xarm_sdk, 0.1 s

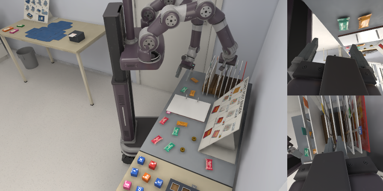R 545 -80 234, 21 46 -86, 91 -41 0, 13. L 286 5 85, -37 -52 -77, 63 -75 21, 94. Base. Camera 100 -1232 1016, -6 75 -66, 100 4 -5
right.set_servo_cartesian([544.9, -79.7, 233.7, 179.7, -30.3, 66.1])
right.set_gripper_position(120)
left.set_servo_cartesian([286.2, 5.2, 84.9, 164.8, 37.1, 30.4])
left.set_gripper_position(850)
base.move(0.0, 0.0, 0.0)

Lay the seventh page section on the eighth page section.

right.set_servo_cartesian([545.9, -78.5, 231.7, 179.6, -30.3, 66.2])
left.set_servo_cartesian([286.3, 5.4, 84.9, 164.8, 37.1, 30.4])
